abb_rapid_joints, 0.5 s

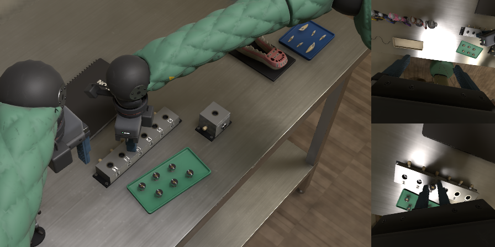R joints 102 19 -100 95 -79 83 -143, 757 93 46, 0 0 -100, 62 -78 0, 22. L joints 127 61 -100 111 114 -104 52, 646 345 306, 0 0 -100, 0 -100 0, 110. Torso joints 482. Camera 152 577 1147, 41 -44 -80, -70 -72 4
T_ROB_R: MoveAbsJ [102.2,18.6,-100.1,95.4,-79.4,82.8,-143.3], vmax, fine, tool0;
T_ROB_R: g_MoveTo 21.6;
T_ROB_L: MoveAbsJ [126.9,60.9,-100.0,111.1,114.5,-104.1,51.7], vmax, fine, tool0;
T_ROB_L: g_MoveTo 110.0;
Set_torso [481.5];

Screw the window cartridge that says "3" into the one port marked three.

T_ROB_R: MoveAbsJ [101.6,18.7,-99.4,95.3,-79.9,83.4,-153.1], vmax, fine, tool0;
T_ROB_R: g_MoveTo 0.0;
